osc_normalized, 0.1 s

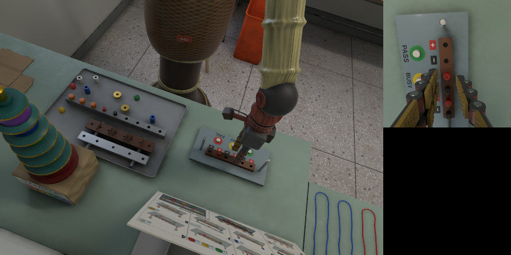R 667 209 75, -1 0 -100, 96 -27 -1, 29. Base. Camera 1016 -1 743, -53 8 -84, -6 99 13

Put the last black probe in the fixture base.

[-0.006, -0.024, 0.121, 0.000, 0.000, 0.000, 0.57, 0.000, 0.000, 0.000]
